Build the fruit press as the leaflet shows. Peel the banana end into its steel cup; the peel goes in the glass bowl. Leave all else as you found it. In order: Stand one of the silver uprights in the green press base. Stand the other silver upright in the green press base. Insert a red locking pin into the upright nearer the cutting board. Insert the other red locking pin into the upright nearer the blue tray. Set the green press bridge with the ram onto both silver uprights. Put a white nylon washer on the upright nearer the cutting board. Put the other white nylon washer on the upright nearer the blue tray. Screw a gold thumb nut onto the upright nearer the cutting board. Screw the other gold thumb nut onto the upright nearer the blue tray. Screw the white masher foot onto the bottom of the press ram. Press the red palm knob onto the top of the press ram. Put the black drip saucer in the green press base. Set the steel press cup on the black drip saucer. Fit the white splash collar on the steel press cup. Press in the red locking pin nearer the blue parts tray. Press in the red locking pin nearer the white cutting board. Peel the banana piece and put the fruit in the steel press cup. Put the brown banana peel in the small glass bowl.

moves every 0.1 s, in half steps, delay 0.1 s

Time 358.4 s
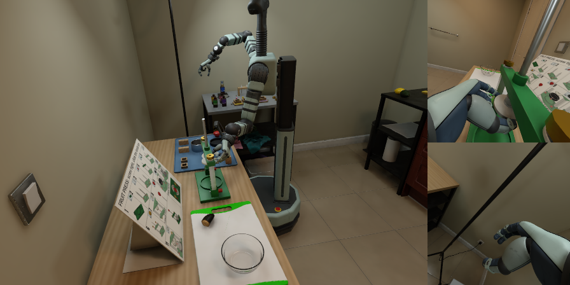C527 R475592724492599491400492499040t512513604i520566605m506566605r492534555e560535765 L487636482419544460457502590035t512494604i512429605m505462553r491464547e536645588

L502500498500508498500t501500500
L503502496503514494500t500501500i500499500
L503500492503528492500t500503500i500497500e537500453
L504498488504544488500t500507500i500494500m500501503r500501502e563494421
L506500487501554494500i501494500m500500505r500501504e568482401
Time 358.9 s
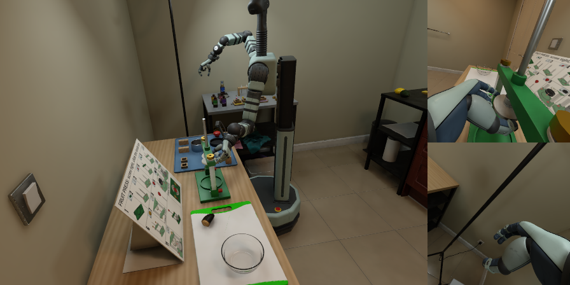C527 R475592724492599491400492499040t512513604i520566605m506566605r492534555e560535765 L487636482416548473471503596040t512496604i512425605m505462553r491464547e544645579

L506504489499558504500t501504500i501496500m500500505r500501504e552472401
L503506490502560516500t501501500m500500505r500501505e539462405
L501504492503560523500m500500504r500501504e539450401
L499502492505556523500m500501504r500501504e543438403
L501500492505550521500r500500502e543428403
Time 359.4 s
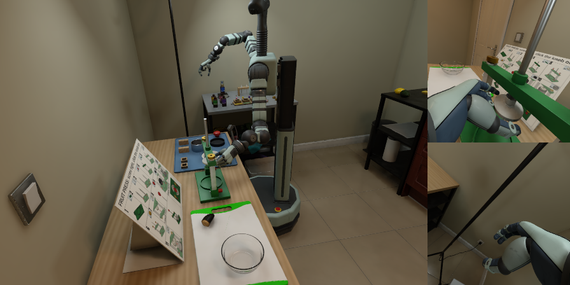C527 R475592724492599491400492499040t512513604i520566605m506566605r492534555e560535765 L487637480410540519521502598047t513502604i513420605m505463560r491466554e556634554

L501500492505542519500e534420412
L503500496504526513500e519442442
hold
hold
L501498504500500500500
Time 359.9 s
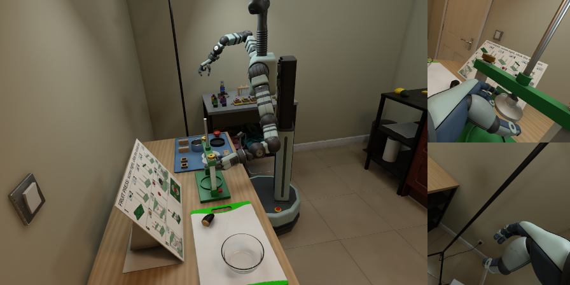C527 R475592723492599491400492499040t512513604i520566605m506566605r492534555e560535765 L487637480414530542545503589047t513502604i513420605m505464562r491466555e561623542

Lt500498500i500501500
Lt500495500i500504500
L504498503500498498500i500504500
Lt500495500i500504500
L501496504498498498500t500496500i500504500
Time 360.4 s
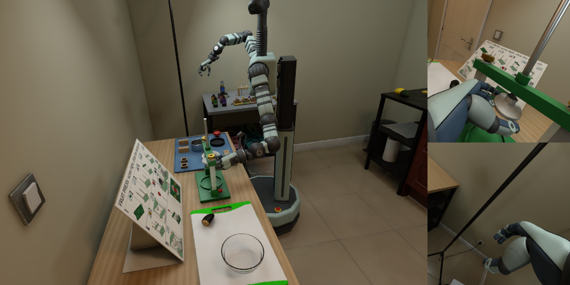C527 R475592724492599491400492499040t512513604i520566605m506566605r492534555e560535765 L487637480414530541544502590041t513497604i513424605m505464562r491466555e561624543

L502496502498496498500t500496500i500504500
L503498505499492496500t500496500i500504500
L503496507496476489500t500498500i500503500e482552554
L503494509493458481500t500492500i500509500m500500498r500500499e455574586
L504494513494444475500t501485499i501516499m500500497r500500497e446574601
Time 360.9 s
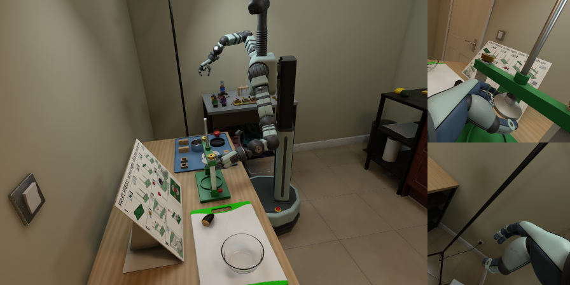C527 R475592723492599491400492499040t512513604i520566605m506566605r492534555e560535765 L487637480412537530533502594037t513495604i513427605m505464562r491466555e556633553

L502492512496436473500t501482499i501517499e454562604
L500492512497436477500t501481498i501517498m500500497e456548603
L500492510500442490500i501517498m500500497r500500498e451536598
L501494508500450500500t502481498r500500498e448522589
L501496508497454508500m500500497r500500498e449514581
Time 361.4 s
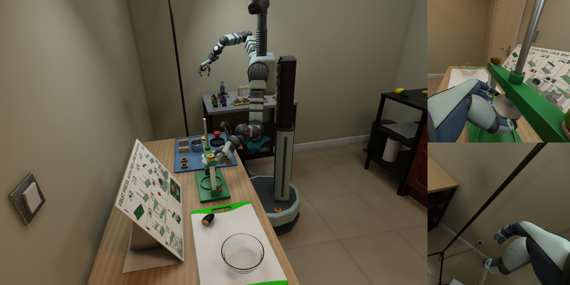C527 R475592724492599491400492499040t512513604i520566605m506566605r492534555e560535765 L487636482417551479477502597035t511494604i512429605m505464557r491466551e544644578

L500498510494452513500e444504576
L502500510491448517500m500500498r500499498e426490576
L501500508490454515500e426482562
L501500506490464511500m500499498r500499498
L501500504491472509500
